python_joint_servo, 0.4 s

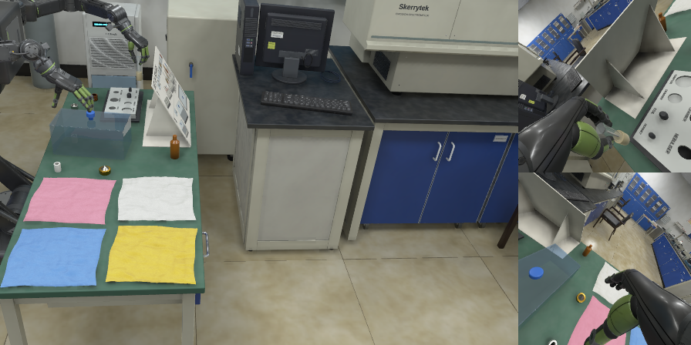R joints 34 110 -26 121 94 -56 25, 385 -420 1066, 0 0 -100, 100 0 0, 96, tips 15 -12 123, 21 106 124, 4 106 125, -13 107 122, -28 104 102. L joints 86 59 -86 101 74 -56 24, 547 246 965, 1 0 -100, -92 38 -1, 12, tips 15 -33 124, 24 -60 125, 6 -58 124, -10 -43 56, -22 -42 51. Torso joints 405. Base. Camera 766 -2099 1918, 14 83 -55, 99 -10 9
right.servo_j([0.599, 1.917, -0.451, 2.106, 1.646, -0.976, 0.441])
right.gripper.move(0.096)
right.move_thumb(0.015, -0.012, 0.123)
right.move_index(0.021, 0.106, 0.124)
right.move_middle(0.004, 0.106, 0.125)
right.move_ring(-0.013, 0.107, 0.122)
right.move_little(-0.028, 0.104, 0.102)
left.servo_j([1.506, 1.027, -1.496, 1.760, 1.285, -0.984, 0.413])
left.gripper.move(0.012)
left.move_thumb(0.015, -0.033, 0.124)
left.move_index(0.024, -0.060, 0.125)
left.move_middle(0.006, -0.058, 0.124)
left.move_ring(-0.010, -0.043, 0.056)
left.move_little(-0.022, -0.042, 0.051)
torso.move(0.405)
base.move(0.000, 0.000, 0.000)

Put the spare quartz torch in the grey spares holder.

right.servo_j([0.598, 1.916, -0.450, 2.106, 1.645, -0.976, 0.442])
left.servo_j([1.497, 1.022, -1.489, 1.941, 1.196, -1.038, 0.583])
left.gripper.move(0.000)
left.move_thumb(0.017, -0.047, 0.120)
left.move_index(0.023, -0.052, 0.123)
left.move_middle(0.006, -0.053, 0.122)
left.move_ring(-0.010, -0.043, 0.055)
